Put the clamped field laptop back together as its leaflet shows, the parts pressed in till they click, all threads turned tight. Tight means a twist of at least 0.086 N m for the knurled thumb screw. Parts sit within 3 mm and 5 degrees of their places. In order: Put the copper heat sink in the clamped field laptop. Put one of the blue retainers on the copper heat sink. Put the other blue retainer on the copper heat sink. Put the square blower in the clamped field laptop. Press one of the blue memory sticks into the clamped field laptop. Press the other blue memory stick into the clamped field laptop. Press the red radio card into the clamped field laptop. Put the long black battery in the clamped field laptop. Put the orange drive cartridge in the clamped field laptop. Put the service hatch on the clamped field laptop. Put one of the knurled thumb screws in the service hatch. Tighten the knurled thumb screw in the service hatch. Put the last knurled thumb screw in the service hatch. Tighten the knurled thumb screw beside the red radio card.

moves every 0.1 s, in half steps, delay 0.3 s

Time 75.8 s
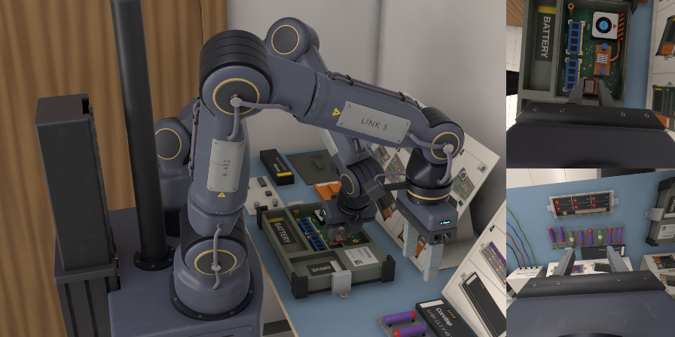C526 R563653462500600500476500597060e491564449 L543698555489588546597500525026e518588571

L499520502500502500500
L499522502
L499516502
L499510502
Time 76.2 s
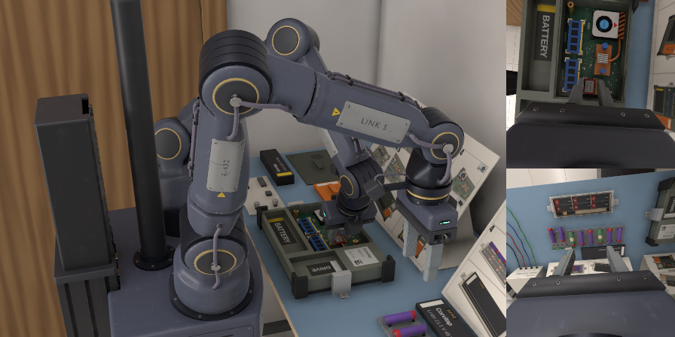C526 R563653462500600501476500597060e491564449 L543700555489588546597500524026e519590571

L497506500
hold
hold
hold
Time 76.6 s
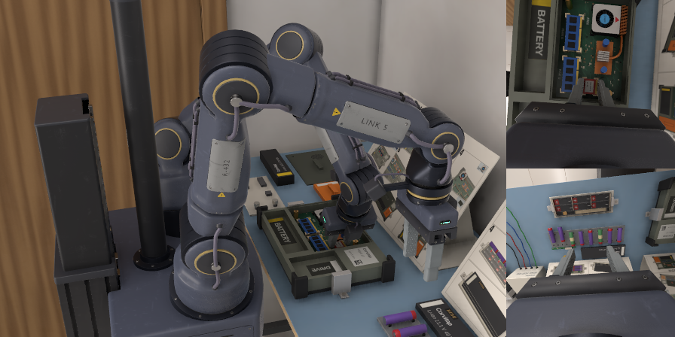C526 R563653462500600501476500597060e491564449 L543702555489588546597500524026e520591570

L499500502500500500510
L499500502500500500505
hold
hold
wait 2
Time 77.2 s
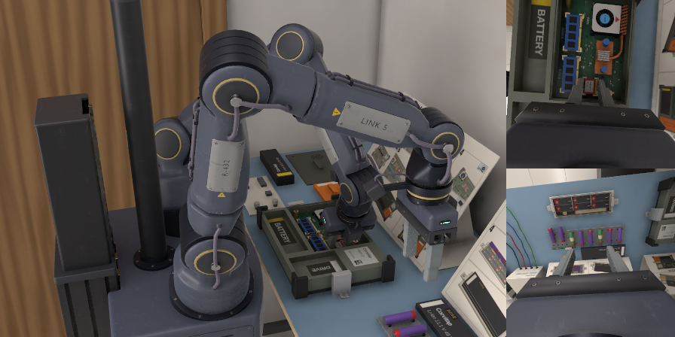C526 R563653462500600501476500597060e491564449 L544702555489588546597500524034e520591570

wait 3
L496490502
L496482502
L495484503
L496492505
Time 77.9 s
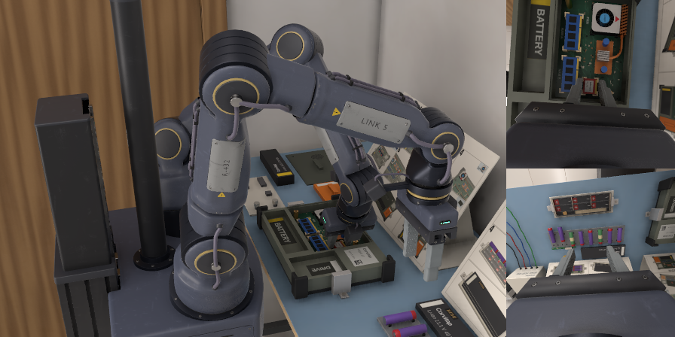C526 R563653462500600501476500597060e491564449 L543702555489588546597500524030e520591570

L496498505
hold
hold
L499498502500500500477
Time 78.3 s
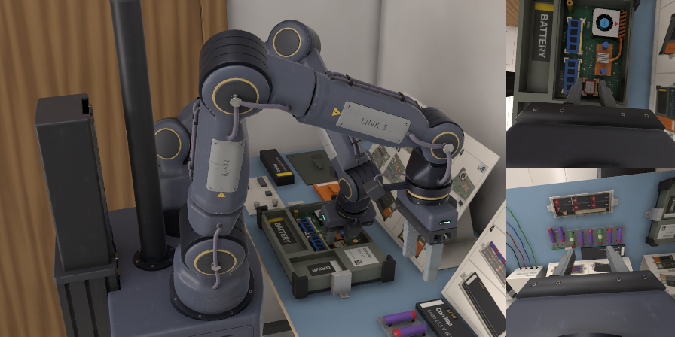C526 R563653462500600501476500597060e491564449 L543700556489588546597500524031e518589571

hold
hold
hold
hold
hold
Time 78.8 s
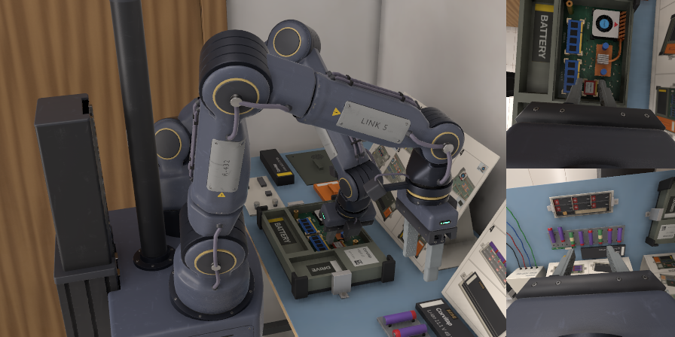C526 R563653462500600501476500597060e491564449 L543700556489588546597500524016e518589571

L497500500
L497504500
L497508500
L497510503
L497508503
